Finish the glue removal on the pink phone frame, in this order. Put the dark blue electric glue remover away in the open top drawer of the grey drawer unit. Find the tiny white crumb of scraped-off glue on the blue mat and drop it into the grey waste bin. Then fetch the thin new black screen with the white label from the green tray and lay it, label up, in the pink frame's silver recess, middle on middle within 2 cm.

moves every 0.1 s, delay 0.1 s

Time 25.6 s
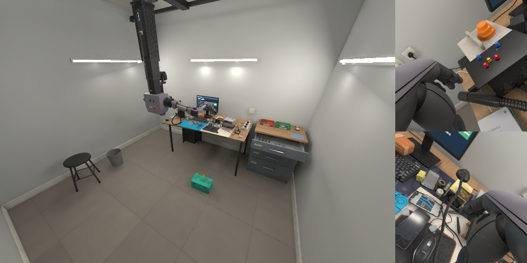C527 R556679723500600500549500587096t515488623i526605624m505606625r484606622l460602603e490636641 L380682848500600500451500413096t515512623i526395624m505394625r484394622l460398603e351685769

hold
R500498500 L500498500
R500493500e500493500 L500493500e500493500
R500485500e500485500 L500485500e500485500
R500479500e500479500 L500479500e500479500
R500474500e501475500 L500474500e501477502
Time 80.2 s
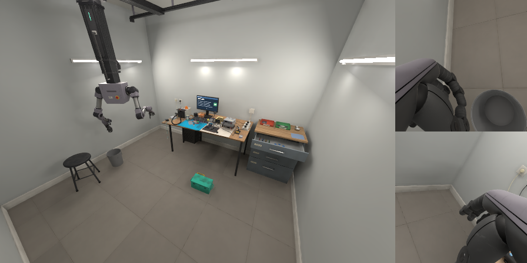C527 R296707780490599506490493599096t515488623i526605624m505606625r484606622l460602603e300662672 L118773747503590457505457410000t516461608i521450609m505456564r488458557l472461552e142664692

L491534480496503500500
L494525486497502501500
L496517491498502501500
L497512492498501500500e500493554
L498506495e499491549
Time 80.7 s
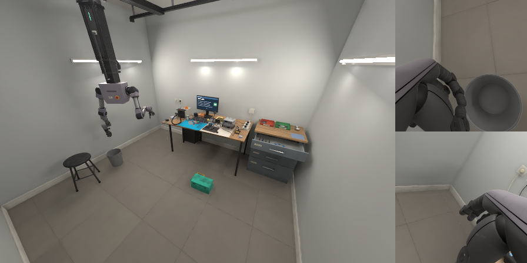C527 R296707780490599506490493599096t515488623i526605624m505606625r484606622l460602603e300662672 L114789737501587451500451413000t516461608i521450609m505456564r488458557l472461552e144666713

L499500498499500501500e500494526
Le501498507
Le501500501
hold
hold
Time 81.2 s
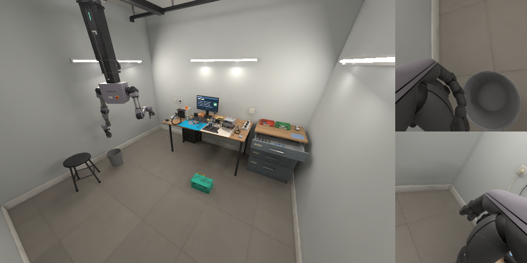C527 R296707780490599506490493599096t515488623i526605624m505606625r484606622l460602603e300661672 L114790736500587450501450413000t516461608i521450609m505456564r488458557l472461552e144663726

L500501500e500501500
R500503500 L500504500e500504500
R500509500e500509500 L500509500e500509500
R500515500e500515500 L500515500e500515500
R500520500e500519500 L500521500e501522492
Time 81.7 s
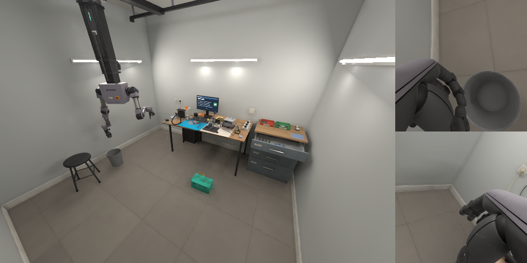C527 R296709780490599506490493599096t515488623i526605624m505606625r484606622l460602603e300663672 L114792736500587450501450413000t516461608i521450609m505456564r488458557l472461552e144665726

R500524500e499522500 L500525500e502525489
R500529499e498523500 L500530499e503525493
R500527500e499523500 L499528501e501524498
R500523501e500522500 L498527501e500523500
R500522501e500523500 L498526502e500523500
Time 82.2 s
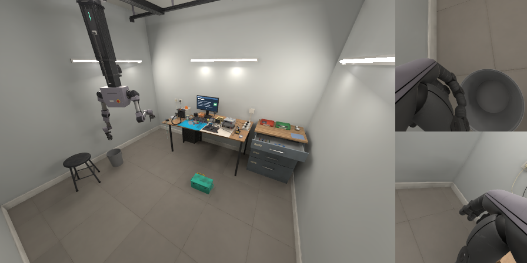C527 R296722780490599506490493599096t515488623i526605624m505606625r484606622l460602603e300675672 L114804735499587451501451413000t516461608i521450609m505456564r488458557l472461552e145678723

R500524500e500523500 L499527501e500523500
R500523500e500522500 L499526501e500522500
R500524500e500523500 L499527501e500523499
R500522500e500522500 L498526501e500522500
R500522500e500522500 L498526500e500522500
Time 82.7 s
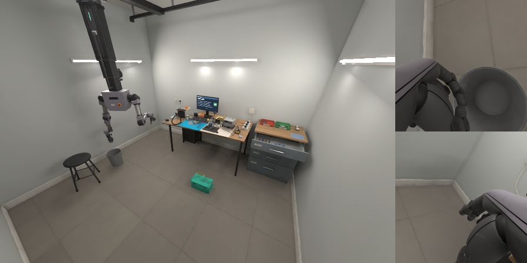C527 R296735780490599506490493599096t515488623i526605624m505606625r484606622l460602603e300688672 L114817736499587451501451413000t516461608i521450609m505456564r488458557l472461552e145690723

R500523500e500522500 L498527501e500522500
R500523500e500522500 L499526501e500522499
R500523500e500522500 L499527501e501523499
R500521500e501522500 L499525500e500522500
R500517500e502522500 L499520500e497519509
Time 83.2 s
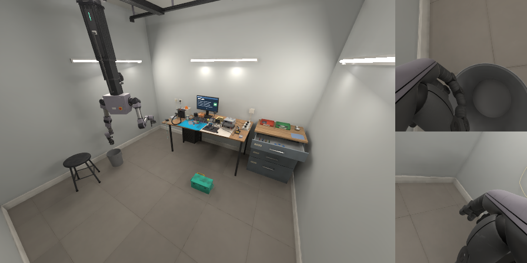C527 R296747780490599506490493599096t515488623i526605624m505606625r484606622l460602603e300700672 L114829736499587451501451413000t516461608i521450609m505456564r488458557l472461552e145703723

R500511500e502515500 L499513501e497512512
Re501507500 L499505502e499505507
Le500501501
hold
hold
